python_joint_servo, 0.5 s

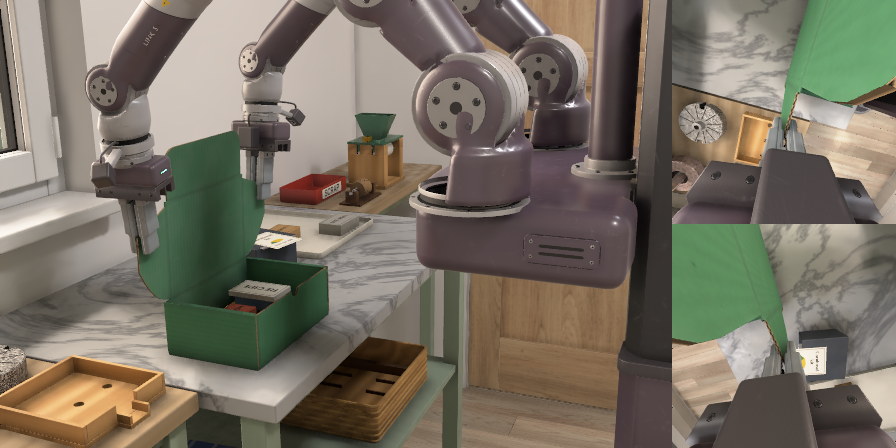R joints 0 45 11 78 11 46 -93, 546 -160 191, 0 14 -99, 100 -8 -1, 9. L joints 1 37 21 77 12 44 -94, 534 168 191, 3 -15 -99, -99 -12 -1, 8. Torso joints 779. Base. Camera -186 1024 503, 43 -87 -26, -90 -44 -2
right.servo_j([0.003, 0.779, 0.191, 1.365, 0.190, 0.811, -1.628])
right.gripper.move(0.009)
left.servo_j([0.025, 0.654, 0.359, 1.352, 0.216, 0.759, -1.634])
left.gripper.move(0.008)
torso.move(0.779)
base.move(0.000, 0.000, 0.000)

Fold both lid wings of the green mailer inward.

right.servo_j([-0.028, 0.638, 0.262, 1.553, 0.199, 0.621, -1.110])
right.gripper.move(0.006)
left.servo_j([-0.011, 0.525, 0.422, 1.524, 0.213, 0.586, -1.107])
left.gripper.move(0.009)
base.move(0.000, 0.000, -0.001)
